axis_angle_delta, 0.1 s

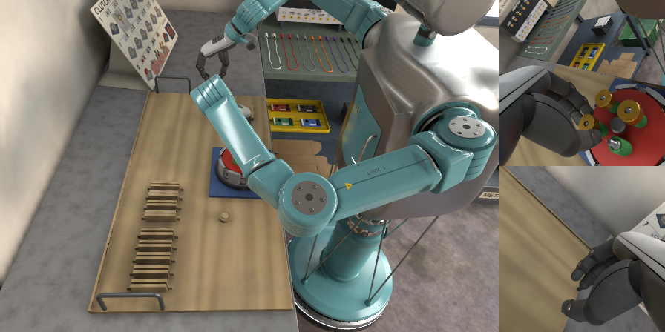R 536 -271 969, 0 0 -100, 100 0 0, 26, tips 15 26 125, 24 68 125, 6 67 125. L 467 21 961, 1 -1 -100, 45 89 0, 17, tips 17 -31 124, 24 -64 125, 6 -63 125. Base. Camera 508 676 1552, -8 -69 -72, -100 4 8

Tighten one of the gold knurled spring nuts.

right position: 0.0 0.0 0.0; gripper: 2.6; thumb: 0.0 0.0 0.0; index: 0.0 0.0 0.0; middle: 0.0 0.1 0.0
left position: -0.1 -0.1 0.1; rotation: 0.05 -0.05 -1.00 8.2; gripper: 1.6; index: 0.0 0.0 0.0
base: 0.0 0.0 0.0
